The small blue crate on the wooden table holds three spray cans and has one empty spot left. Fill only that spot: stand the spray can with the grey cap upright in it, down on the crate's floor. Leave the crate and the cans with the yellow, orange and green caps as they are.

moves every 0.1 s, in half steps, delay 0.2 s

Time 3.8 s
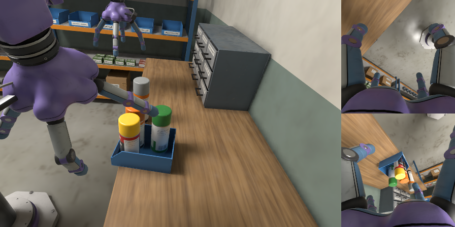C535 R460568327508594533477469592151t500411679i646500657m500582679r354500657 L445571478500600500506500400195t500610679i610500679m500390679r390500679

R529502553532488481500t500508500m500488500
R527502553528490481500t500508500m500488500
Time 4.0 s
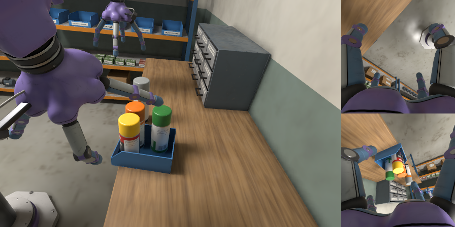C535 R463568332511589545470460586139t500416679i646500657m500575679r354500657 L445571478500600500506500400195t500610679i610500679m500390679r390500679

R527502555526490481500t500509500m500490500
R530502569528490479500t500510500m500495500
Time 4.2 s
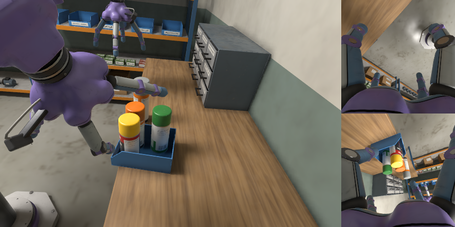C535 R466568338514582556463452579126t500421679i646500657m500567679r354500657 L445571478500600500506500400195t500610679i610500679m500390679r390500679

R530502583527490475500t500512500m500497500
R528500597525492473500t500512500m500498500
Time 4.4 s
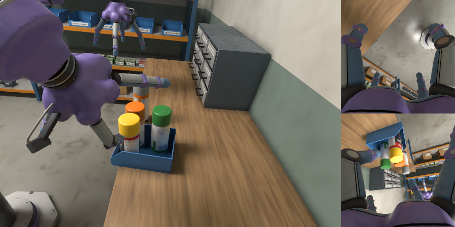C535 R469568344517575563456448573114t500427679i646500657m500561679r354500657 L445571478500600500506500400195t500610679i610500679m500390679r390500679

R527500605521492471500t500502500i499500501m500494499r501500501
R523500607513494474500t500509498i494500505m500482496r506500505
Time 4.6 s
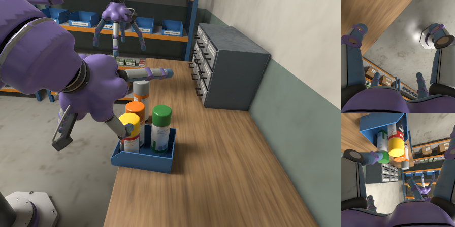C535 R472568352520567571449445566105t500434679i646500657m500559679r354500657 L445571478500600500506500400195t500610679i610500679m500390679r390500679

R519500608505496476500t500504499i499500501m500495499r501500501
R515502610497498478500t500503500i501500499m500506501r499500499
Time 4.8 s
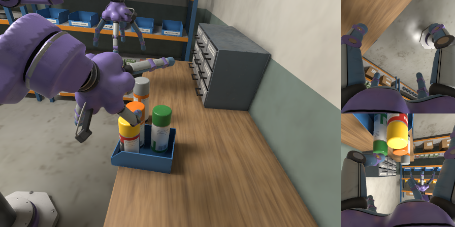C535 R475568361523561576443445561098t500440679i646500657m500558679r354500657 L445571478500600500506500400195t500610679i610500679m500390679r390500679

R511506610490498480500t500499501
R507508604482500482500t500499501
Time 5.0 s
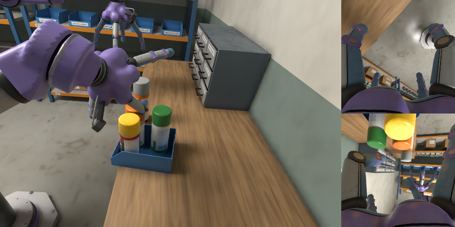C535 R477567375527555579435450557083t500444677i643500660m500547677r357500660 L445571478500600500506500400195t500610679i610500679m500390679r390500679

R504510596476502485500i501500499r499500499
R504514590472504487500
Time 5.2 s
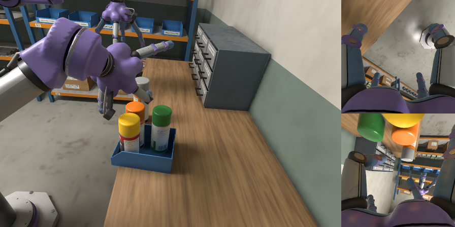C535 R479568387529555578431456557092t500443678i645500658m500555678r355500658 L445571478500600500506500400195t500610679i610500679m500390679r390500679

R502516584466506487500
R498518574462508489500
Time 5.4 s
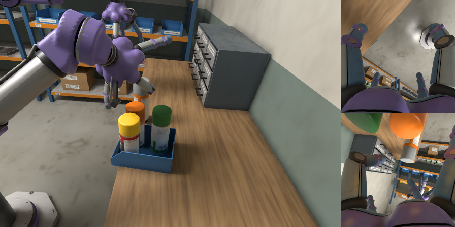C535 R479569397532560573428465560095t500443679i645500658m500557678r355500658 L445571478500600500506500400195t500610679i610500679m500390679r390500679

R492518564460510491500
R489516550462510495500
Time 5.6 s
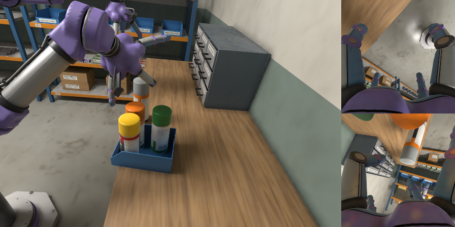C535 R480571406536566566428475564095t500443679i646500658m500557679r354500657 L445571478500600500506500400195t500610679i610500679m500390679r390500679

R489512534468508499500
R490510518478506499500
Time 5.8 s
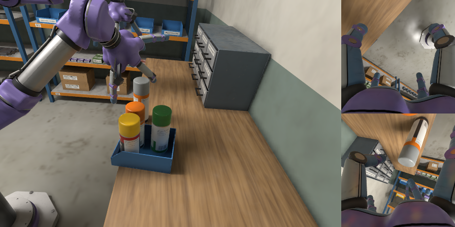C535 R479573413540573556429487569095t500443679i646500657m500557679r354500657 L445571478500600500506500400195t500610679i610500679m500390679r390500679

R494508508488504500500
R496504502494502500500
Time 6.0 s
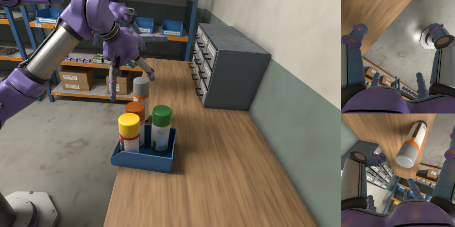C535 R478574417542578546430495572095t500443679i646500657m500557679r354500657 L445571478500600500506500400195t500610679i610500679m500390679r390500679

hold
hold
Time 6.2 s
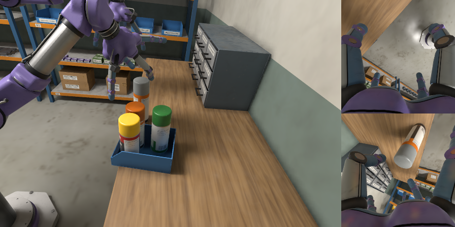C535 R477575418543580541431499573095t500443679i646500657m500557679r354500657 L445571478500600500506500400195t500610679i610500679m500390679r390500679

hold
hold
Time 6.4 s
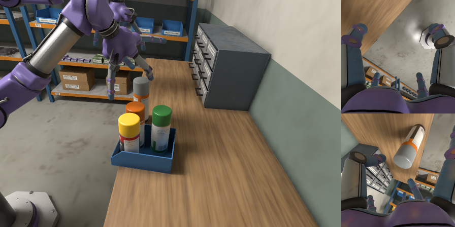C535 R477575418543581541432500573095t500443679i646500657m500557679r354500657 L445571478500600500506500400195t500610679i610500679m500390679r390500679

R502516498t500505500m500496500
R502532498
R502542498t500505500m500496500
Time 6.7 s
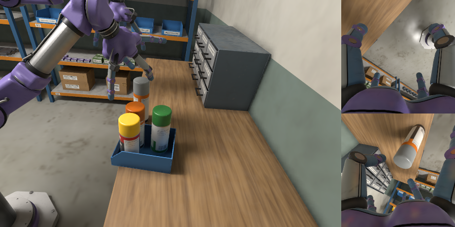C535 R477575418543581541432500573095t500443679i646500657m500557679r354500657 L445571478500600500506500400195t500610679i610500679m500390679r390500679

R500544500t500505500m500496500
R500538500t500505500m500496500
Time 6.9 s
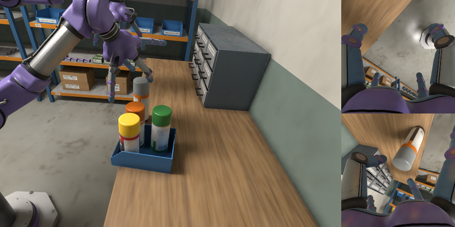C535 R477578418543581540432500573088t500447679i646500657m500555678r354500657 L445571478500600500506500400195t500610679i610500679m500390679r390500679

R500530500t500505500m500496500
R500518500t500505500m500496500
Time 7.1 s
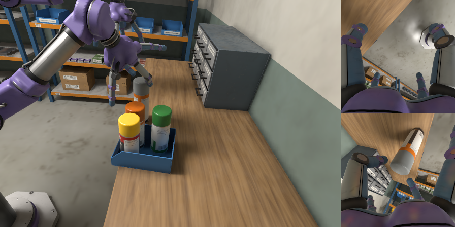C535 R478581418543581540432500573085t500448679i646500657m500553678r354500657 L445571478500600500506500400195t500610679i610500679m500390679r390500679

R500512500t500504500m500496500
R500506500t500504500m500496500
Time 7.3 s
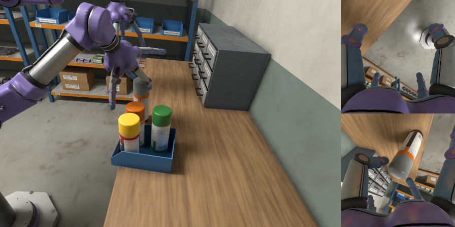C535 R478586418543581541432500573078t500453679i646500657m500550678r354500657 L445571478500600500506500400195t500610679i610500679m500390679r390500679

Rt500504500m500496500
Rt500504500m500496500
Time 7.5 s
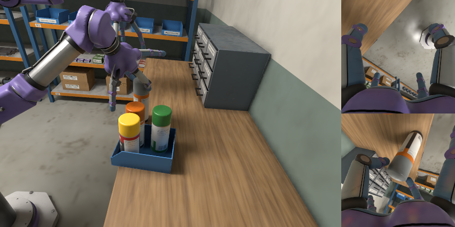C535 R478587417543581540432500573072t500456679i646500657m500548678r354500657 L445571478500600500506500400195t500610679i610500679m500390679r390500679

Rt500504500m500496500
Rt500499500m500496500
